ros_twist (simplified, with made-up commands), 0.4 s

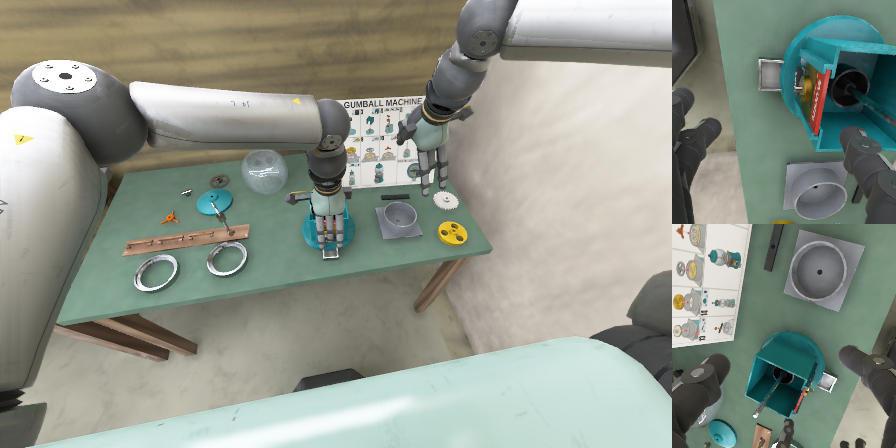R 588 -279 338, 35 -3 -94, -91 -27 -33, 78, tips 0 -49 145, 23 102 129, 0 47 147, -23 102 129. L 535 -65 198, 13 -1 -99, 99 -8 14, 88, tips 0 51 150, 23 -70 148, 0 -54 151, -23 -72 147. Base. Camera 126 -14 726, 59 -10 -80, -17 -99 0

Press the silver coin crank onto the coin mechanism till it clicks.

right_twist: {linear: {x: 0.000, y: 0.000, z: 0.000}, angular: {x: 0.00, y: 0.00, z: 0.00}}
right_gripper: {position: 0.079}
right_thumb: {thumb_x: 0.000, thumb_y: 0.000, thumb_z: 0.000}
right_index: {index_x: 0.000, index_y: 0.000, index_z: 0.000}
right_middle: {middle_x: 0.000, middle_y: 0.000, middle_z: 0.000}
right_ring: {ring_x: 0.000, ring_y: 0.000, ring_z: 0.000}
left_twist: {linear: {x: 0.000, y: 0.000, z: 0.000}, angular: {x: 0.00, y: 0.00, z: 0.00}}
left_gripper: {position: 0.126}
left_thumb: {thumb_x: 0.000, thumb_y: 0.006, thumb_z: -0.005}
left_index: {index_x: 0.000, index_y: -0.020, index_z: -0.018}
left_middle: {middle_x: 0.000, middle_y: -0.006, middle_z: -0.001}
left_ring: {ring_x: 0.000, ring_y: -0.013, ring_z: -0.011}
cmd_vel: {linear: {x: 0.000, y: 0.000}, angular: {z: 0.000}}
